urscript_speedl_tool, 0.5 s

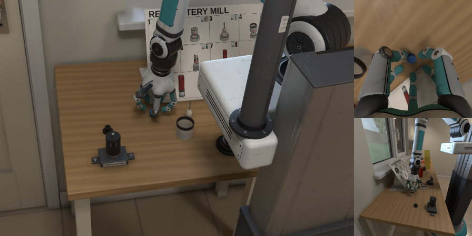R 18 1106 1253, -9 99 8, -4 -9 100, 49, tips 0 -33 147, 31 -10 147, 19 26 147, -19 27 147, -31 -10 147. Base. Camera 1149, 6 68 73, 100 -8 0

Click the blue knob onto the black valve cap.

speedl(in_tool([-0.004, -0.003, 0.040, 0.00, 0.00, 0.00]), a=5)
rq_move(175)
set_thumb([0.000, 0.000, 0.000])
set_index([0.000, 0.000, 0.000])
set_middle([0.000, 0.000, 0.000])
set_ring([0.000, 0.000, 0.000])
set_little([0.000, 0.000, 0.000])
set_base([0.000, 0.000, 0.000])
